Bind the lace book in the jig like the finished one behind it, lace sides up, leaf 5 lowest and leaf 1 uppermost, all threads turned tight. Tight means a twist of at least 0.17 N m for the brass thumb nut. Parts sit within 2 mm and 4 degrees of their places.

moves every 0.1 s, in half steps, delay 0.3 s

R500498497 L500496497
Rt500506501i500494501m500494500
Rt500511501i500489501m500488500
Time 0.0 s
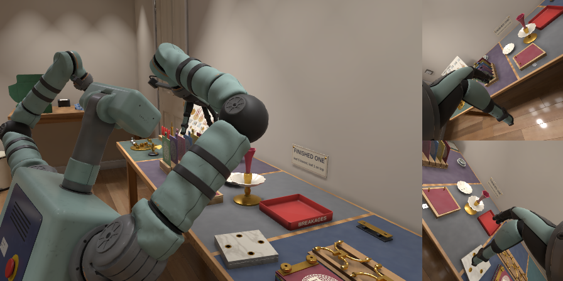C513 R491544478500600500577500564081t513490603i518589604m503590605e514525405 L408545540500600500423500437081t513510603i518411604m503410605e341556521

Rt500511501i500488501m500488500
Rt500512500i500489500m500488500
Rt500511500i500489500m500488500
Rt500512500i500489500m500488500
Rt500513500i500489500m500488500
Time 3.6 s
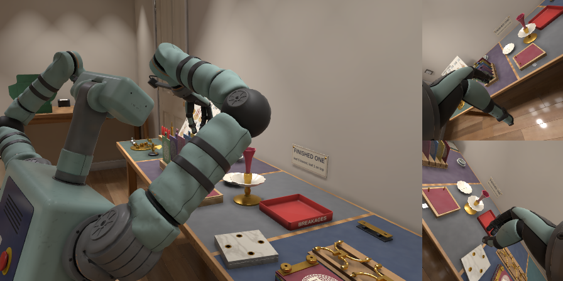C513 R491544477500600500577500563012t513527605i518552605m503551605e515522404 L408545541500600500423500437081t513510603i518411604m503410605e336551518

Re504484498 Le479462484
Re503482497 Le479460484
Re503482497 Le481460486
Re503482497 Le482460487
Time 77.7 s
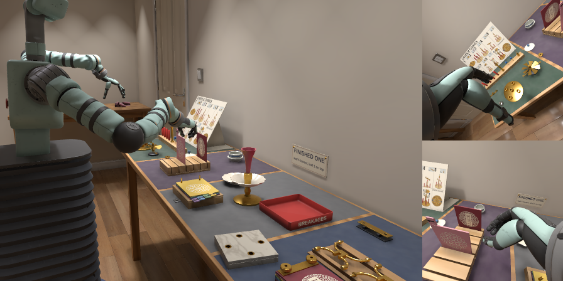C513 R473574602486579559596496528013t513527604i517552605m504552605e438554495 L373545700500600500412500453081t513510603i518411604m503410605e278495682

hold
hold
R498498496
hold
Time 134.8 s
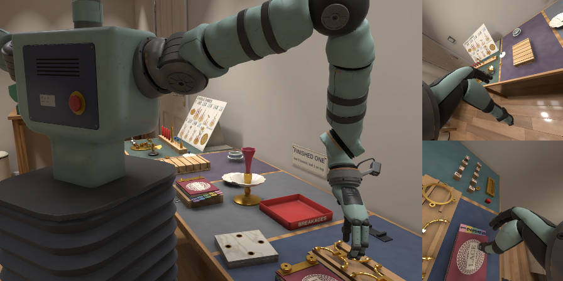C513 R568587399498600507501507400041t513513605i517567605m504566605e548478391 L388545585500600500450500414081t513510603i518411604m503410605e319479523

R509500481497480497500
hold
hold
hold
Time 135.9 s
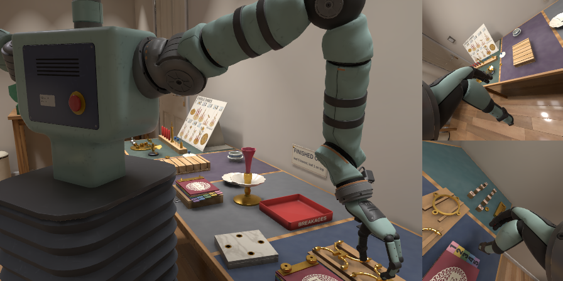C513 R573588387500600501537500407041t513513605i517567605m504566605e546476389 L388545585500600500450500414081t513510603i518411604m503410605e319479523

R528508437
R538514417
R543520408497500500500
R543524408
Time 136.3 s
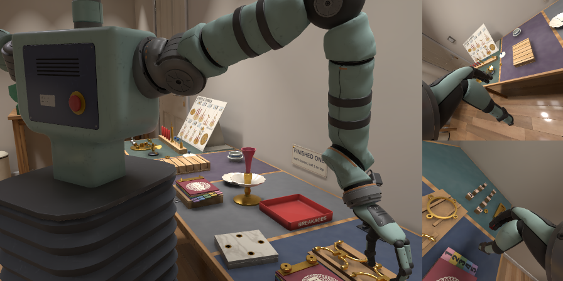C513 R576588382500600501537501407041t513513605i517567605m504566605e545476389 L388545585500600500450500414081t513510603i518411604m503410605e319479523

R542528409
R541530411
R537540418
R532548430
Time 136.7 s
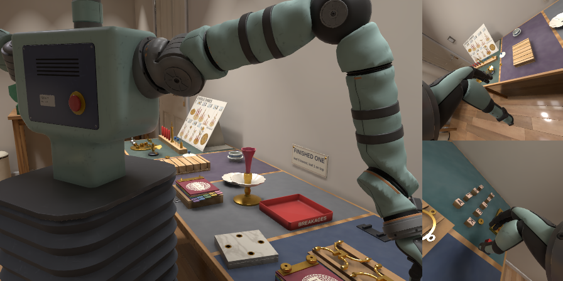C513 R585594362500600500537500407041t513513605i517567605m504566605e549481391 L388545585500600500450500414081t513510603i518411604m503410605e319479523

R521546455
R510536479
R504520493
hold
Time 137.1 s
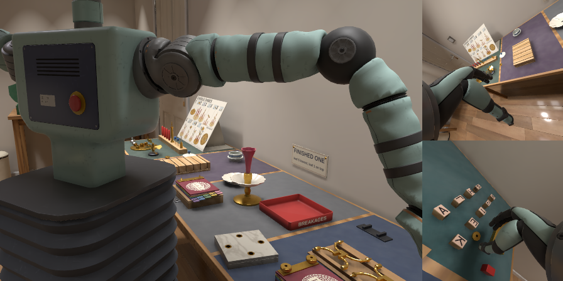C513 R593604345500600500537500407041t513513605i517567605m504566605e554497394 L388545585500600500450500414081t513510603i518411604m503410605e319479523

hold
hold
hold
hold
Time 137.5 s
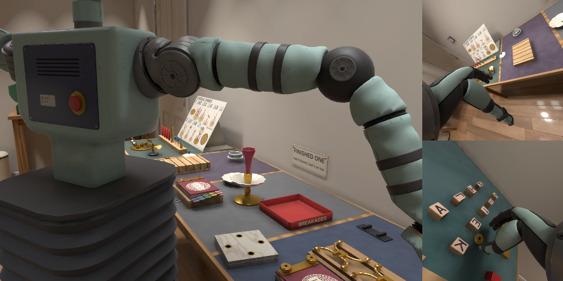C513 R594608344500600500537500407041t513513605i517567605m504566605e554504395 L388545585500600500450500414081t513510603i518411604m503410605e319479523

R500504500
R500512500
R497524500502498501500
R498530499
R498530499
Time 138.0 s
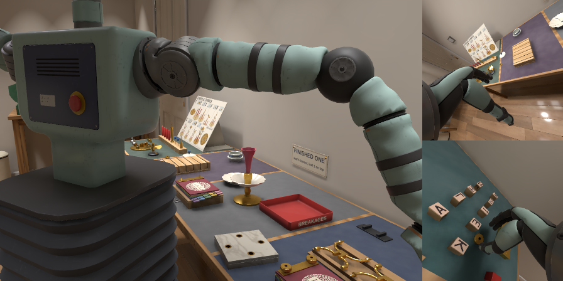C513 R594608344500600500537499407041t513513605i517567605m504566605e554505395 L388545585500600500450500414081t513510603i518411604m503410605e319479523

R500524500
R500516500
R498508499
hold
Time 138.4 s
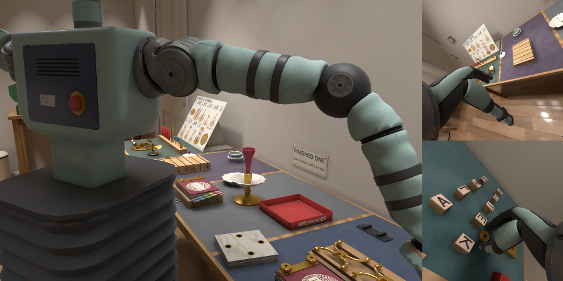C513 R594615344499600500537500407041t513513605i517567605m504566605e553512395 L388545585500600500450500414081t513510603i518411604m503410605e319479523

hold
R499498502
hold
Rt500503500i500497500m500497500
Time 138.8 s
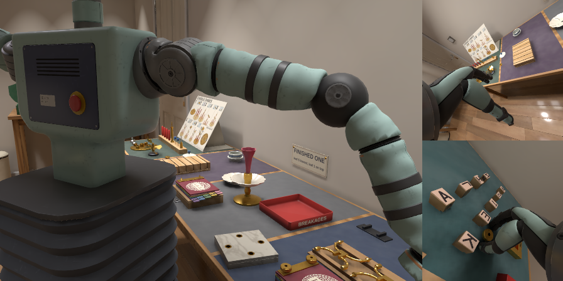C513 R594618343499600500537500407041t513513605i517567605m504566605e553515395 L388545585500600500450500413081t513510603i518411604m503410605e319479523

Rt500505500i500495500m500495500
R500496500
Rt500505500i500495500m500495500
Rt500505500i500495500m500495500
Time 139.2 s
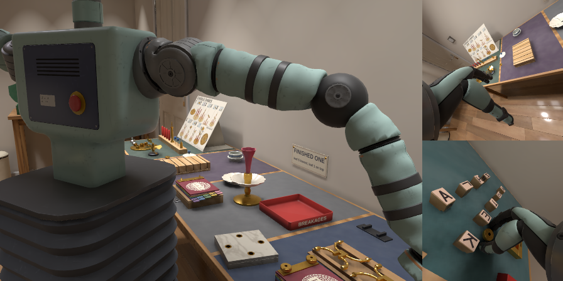C513 R594618344500600500537500407041t513513605i517566605m504566605e553515395 L388545585500600500450500413081t513510603i518411604m503410605e319479523

Ri500495500m500495500
Rt500504500i500495500m500495500
Rt500505500i500495500m500495500
Rt500505500i500495500m500495500
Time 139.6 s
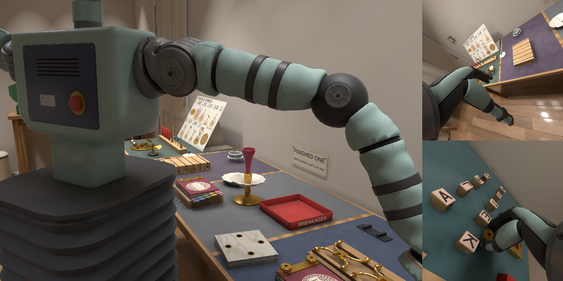C513 R594618344500600500537500407029t513518605i517560605m504560605e553515395 L388545585500600500450500413081t513510603i518411604m503410605e319479523

Rt500500499i501500500m500495500
Rt500504499i500497499m500499499
Rt500510497i500495498m500499498
Rt501512497i500493498m500499499
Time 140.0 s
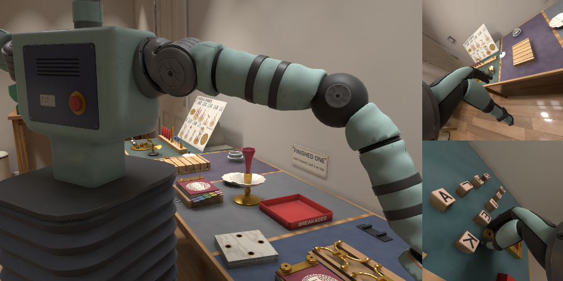C513 R594618344500600500537500407021t513522605i517556606m504555605e553515395 L388545585500600500450500413081t513510603i518411604m503410605e319479523

Rm500498499
hold
R499492502t501509498m500497499
R499482502
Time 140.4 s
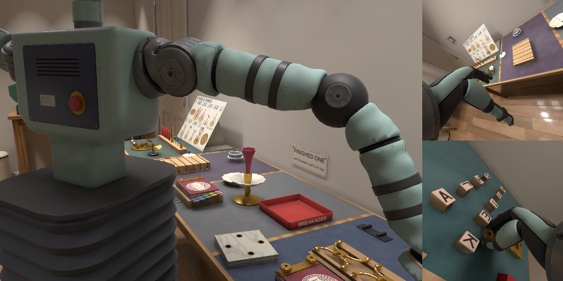C513 R594618344500600500537500407019t513523604i518555605m504554605e553515395 L388545585500600500450500414081t513510603i518411604m503410605e319479523

R500464500
R498444499
R497420500
R497400500
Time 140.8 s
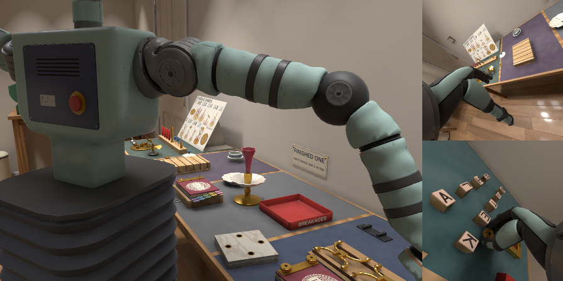C513 R594617344500600500537500407019t513523604i518555605m504554605e553514395 L388545585500600500450500413081t513510603i518411604m503410605e319479523

R496388502t502511498i499492498m500497499
R496380502t502512497
R496378502t502513496i499491497m500496498
R496378502m500496499
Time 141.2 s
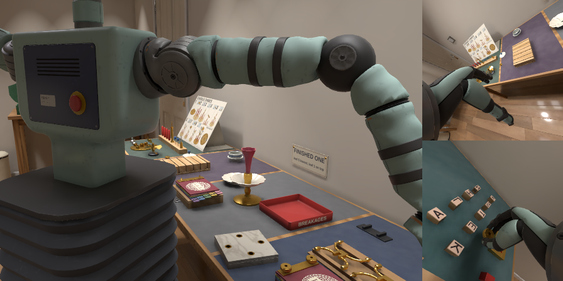C513 R594601343500600500537500407019t513523604i518555605m504554605e553497393 L388545585500600500450500413081t513510603i518411604m503410605e319479523

R499378502i499490497
R499384502
R499408502e451446486
R499438502e465468488
